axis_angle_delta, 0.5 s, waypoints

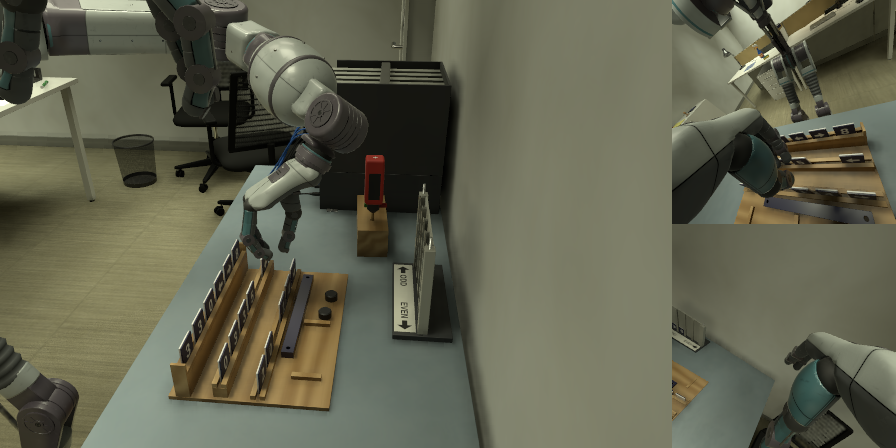R 605 -339 1339, 0 0 -100, 100 0 0, 119, tips 21 -14 152, 30 130 154, 6 130 155. L 624 113 937, 0 -1 -100, 89 45 0, 14, tips 21 -41 154, 30 -75 154, 6 -76 155. Base. Camera 808 -720 1433, -7 88 -47, 100 8 0

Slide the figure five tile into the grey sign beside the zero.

right position: 0.0 0.0 0.0; thumb: 0.0 0.0 0.0
left position: -4.7 -1.5 -3.8; rotation: 0.04 -0.01 -1.00 26.1; gripper: 1.4; thumb: 0.0 0.0 0.0; index: 0.0 0.0 0.0; middle: 0.0 0.0 0.0
base: 0.0 0.0 0.0
